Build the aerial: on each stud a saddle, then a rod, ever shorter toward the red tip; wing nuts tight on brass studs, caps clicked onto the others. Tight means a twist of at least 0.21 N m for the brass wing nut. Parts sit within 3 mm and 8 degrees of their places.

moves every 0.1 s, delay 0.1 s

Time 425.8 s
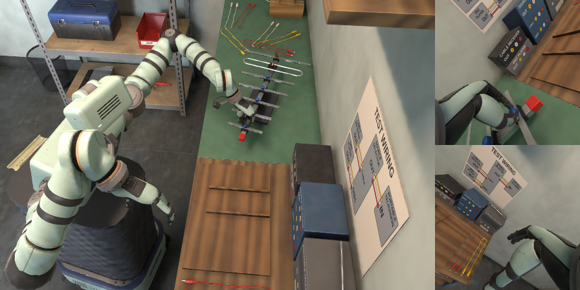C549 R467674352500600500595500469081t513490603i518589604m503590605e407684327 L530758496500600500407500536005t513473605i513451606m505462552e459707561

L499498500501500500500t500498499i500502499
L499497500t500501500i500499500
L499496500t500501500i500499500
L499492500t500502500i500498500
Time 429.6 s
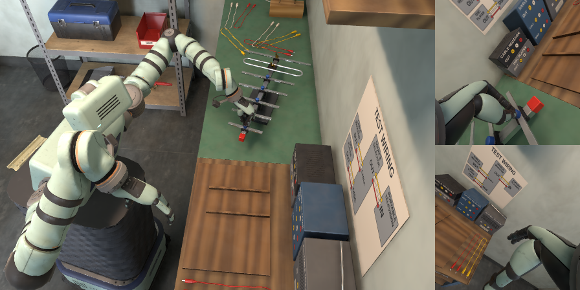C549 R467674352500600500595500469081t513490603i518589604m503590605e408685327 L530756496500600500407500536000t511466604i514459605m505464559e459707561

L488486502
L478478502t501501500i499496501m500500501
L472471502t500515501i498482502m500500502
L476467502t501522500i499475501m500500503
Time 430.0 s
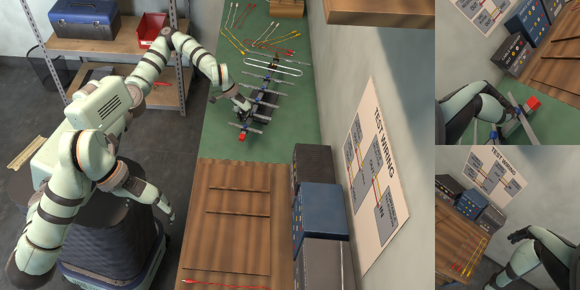C549 R467674352500600500595500469081t513490603i518589604m503590605e407684327 L525751497500600500407500536000t512467605i514458605m505464559e455705563

L484466501t500522499i499476500
L492465500i500484498
L497465500i500492498
L499467500i500497499
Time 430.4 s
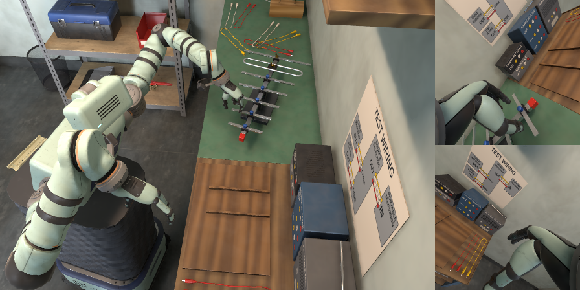C549 R467674352500600500595500469081t513490603i518589604m503590605e407684327 L518736498500600500407500536029t512490605i513432606m505464562e450703564

L499470500
L499477499
L499485500
L499492500
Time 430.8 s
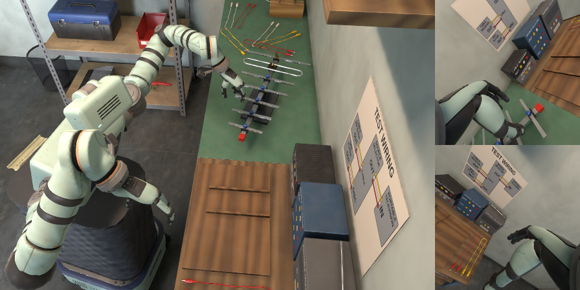C549 R467674352500600500595500469081t513490603i518589604m503590605e407684327 L518724497499600500407500536033t512492604i513429605m505464562e453703563

L499497500
hold
hold
hold
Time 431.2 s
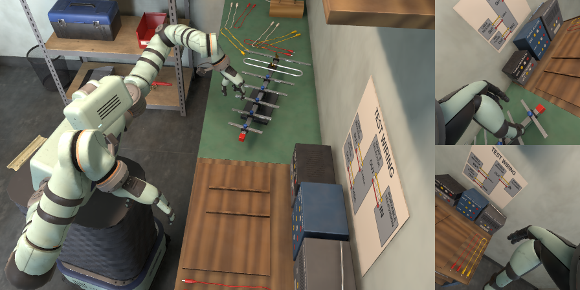C549 R467674352500600500595500469081t513490603i518589604m503590605e407684327 L518722497499600500407500536033t512492604i513429605m505464562e454703562

hold
hold
hold
hold
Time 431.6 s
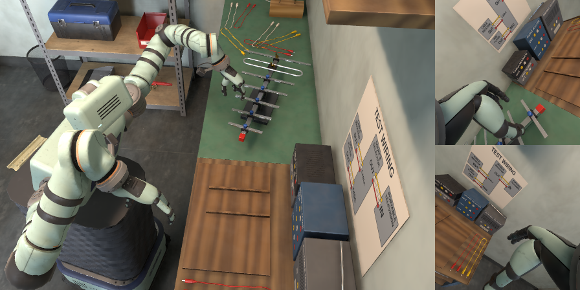C549 R467674352500600500595500469081t513490603i518589604m503590605e407684327 L518723497499600500407500536033t512492604i513429605m505464562e454703562

hold
hold
hold
hold
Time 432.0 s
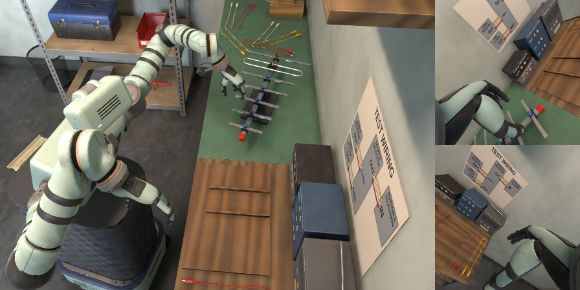C549 R467674352500600500595500469081t513490603i518589604m503590605e407684327 L518723497499600500407500536033t512492604i513429605m505464562e454703562

done
